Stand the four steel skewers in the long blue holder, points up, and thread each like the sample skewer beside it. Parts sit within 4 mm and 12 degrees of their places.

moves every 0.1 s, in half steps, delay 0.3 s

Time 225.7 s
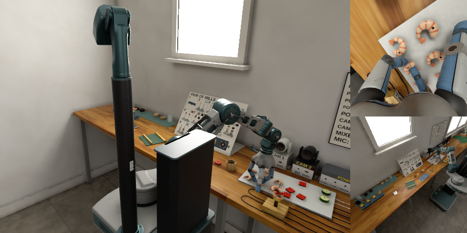C519 R612669496490600498592508461013t500484657i620500641m500517657r380500641e557572480

Ri496500503m500496499r504500503
Ri499500501m500496498r501500501
Ri498500501r502500501
Ri499500500r501500500
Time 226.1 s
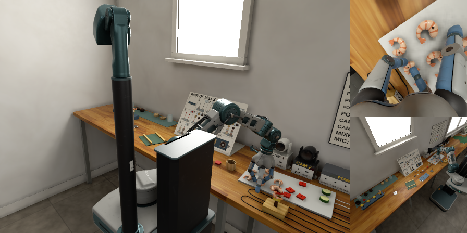C519 R612669496490600498592508461014t500485657i613500647m500517657r387500647e557572480

Ri500500499r500500499
Ri499500501r501500501
Re494502511
Re490506520
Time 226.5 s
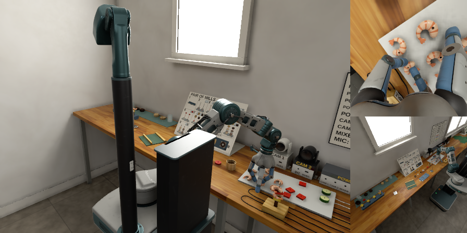C519 R612669496490600498592508461014t500485657i613500647m500517657r387500647e557572480

Re486510523
Rt500502499i501500499r499500499e486514523
Re487516521
Re487520521
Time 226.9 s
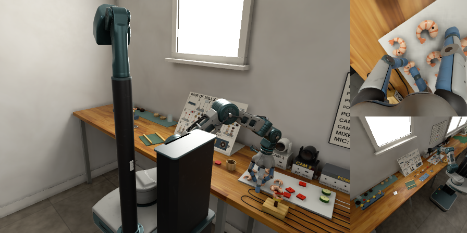C519 R612669497490600498592508461014t500485657i612500648m500517657r388500648e555573483

Ri499500500r501500500e485522521
Re486524519
Re484530518
Re484532516
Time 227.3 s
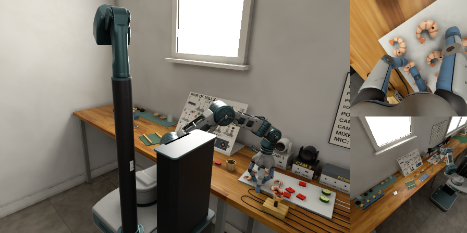C519 R612669496490600498592508461014t500484657i612500647m500517657r388500647e553577487

Re485532514
R498494499499500497500e486520512
R497474501500500492500e475492507
R491452508502500488500e463466505
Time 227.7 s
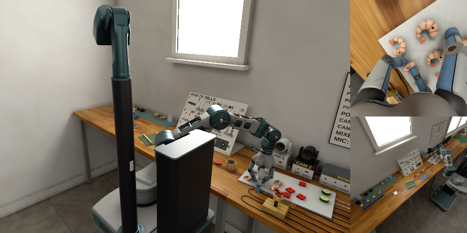C519 R612669496490600498592508461014t500484657i611500648m500517657r389500648e550583490

R478430524504498489500
R465422546503496490500
R452426565501494496500
R446434573500494500500
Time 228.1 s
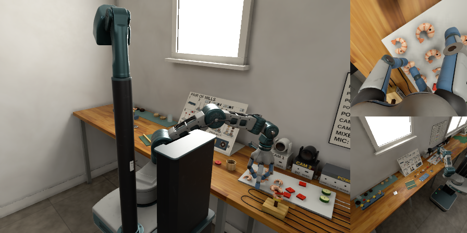C519 R610660498497600499592502461014t500484657i611500648m500517657r389500648e542578491

R443438576499494504500
R441438576499494504500
R442438578499492504500
R443440576499492502500
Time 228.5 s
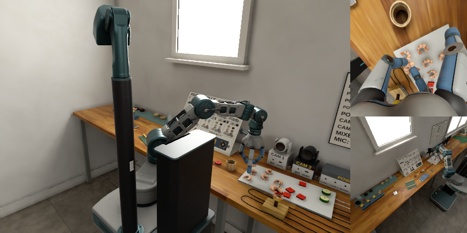C519 R600646513499600500594501465014t500484657i611500648m500517657r389500648e531570498

R443440576499492502500t500503499i499500501m500494498r501500501
R441438576499494504500i498500502m500495498r502500502
R443438574499494504500m500494498e470506537
R446442573499494502500t500504498i498500501m500494497r502500501e473510538
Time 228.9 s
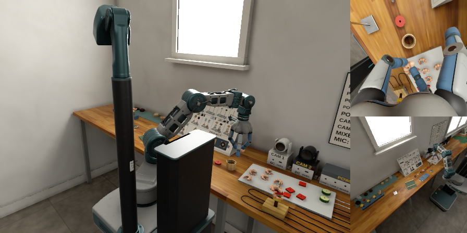C519 R588633529498600499595502470014t500484657i611500648m500517657r389500648e521566504

R449448568499494502500t500505498i497500502m500493497r503500502e481498526
R457454558499494502500i496500502r504500502e490488518
R468462542499496502500i495500503m500493497r504500503
R475470534t500504498r504500502
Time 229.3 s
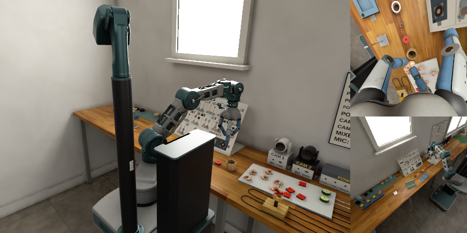C519 R576621544497600498597503475013t500485657i608500650m500517657r392500650e516565510

R481480526499498502500t500503498i498500501m500494497r502500501
R489490515t500502499i502500499m500495498r499500499
Ri504500497r495500497
R497498501i505500497r495500497
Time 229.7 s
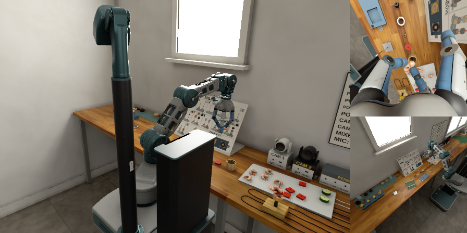C519 R570614552496600497597503477013t500485657i604500652m500517657r396500653e515565513

Ri505500497r495500497
hold
R503500499
B501500501
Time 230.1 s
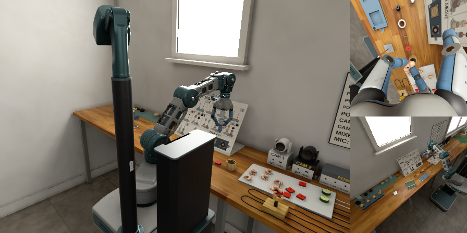C519 R569614553496600497597504477014t500484657i609500649m500517657r391500649e515565513

B505500501
B509500500
B514500499
B518500499
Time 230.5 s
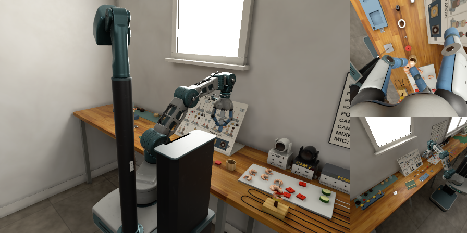C519 R569614553495600498597504477014t500484657i611500649m500517657r390500649e515565514

B523500499
B527500499
B531500498
B535500498
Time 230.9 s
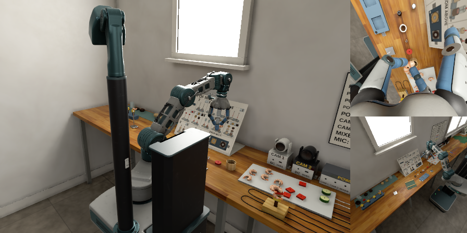C519 R564614558495600498597504477014t500484657i611500649m500517657r390500649e509565519

B539500498
B543500498
B546500498
B550500498
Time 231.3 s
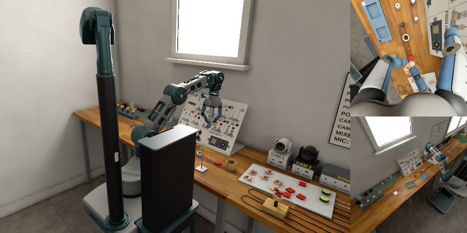C519 R553614568495600498597504476014t500484657i611500649m500517657r390500649e498565529

B553500498
B557500497
B559500497
B562500497
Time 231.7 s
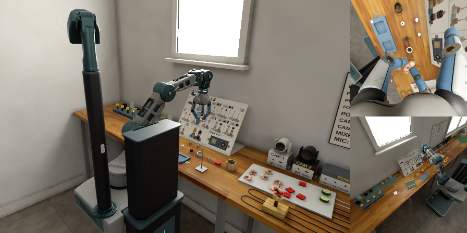C519 R538614582495600498597504476014t500484657i611500649m500517657r390500649e483565543

B564500497
B567500497
B569500497
B571500497
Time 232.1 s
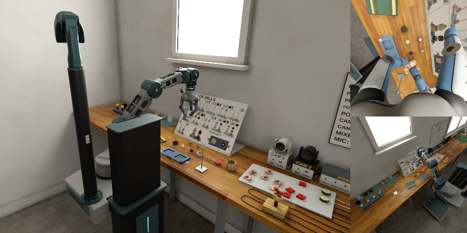C519 R517614602495600498597504475014t500484657i611500649m500517657r390500649e464565561

B572500497
B573499497
B574499496
B575500498
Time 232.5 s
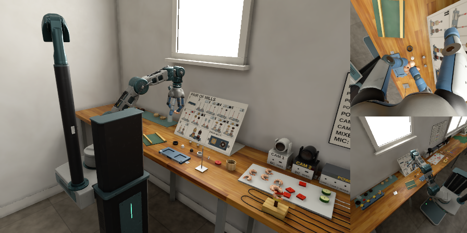C519 R495614623495600498597504474014t500484657i611500649m500517657r390500649e442565582

B575500499
B575500498
B575500496
B575500497
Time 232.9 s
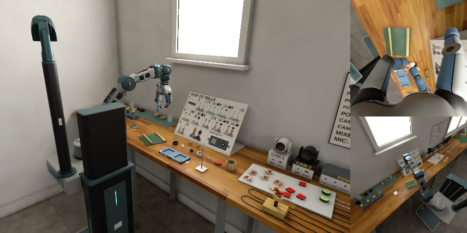C519 R475614642495600498596504473014t500484657i611500649m500517657r390500649e419565605

B575499496
B574499497
B573500498
B571500499
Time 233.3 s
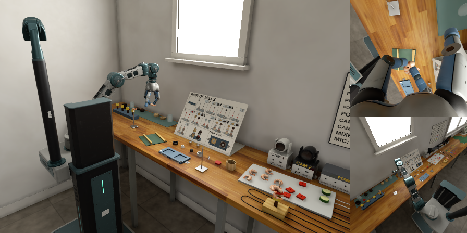C519 R450614666495600498596504472014t500484657i611500649m500517657r390500649e397565627

B569500498
B567500497
R501500498 B565500497
B563500497
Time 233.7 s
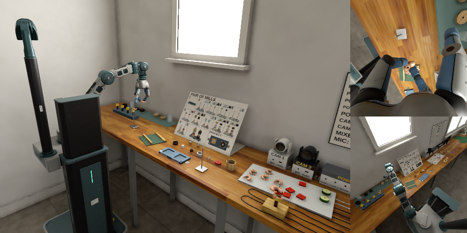C519 R429614688495600498596504472014t500484657i611500649m500517657r390500649e375565649

B561500497
B558500497
B554500497
B551500498
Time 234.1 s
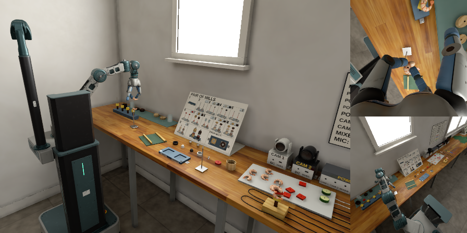C519 R411614706495600498596504471014t500484657i611500649m500517657r390500649e356565668

B548500498
B544500498
B541500498
B537500498
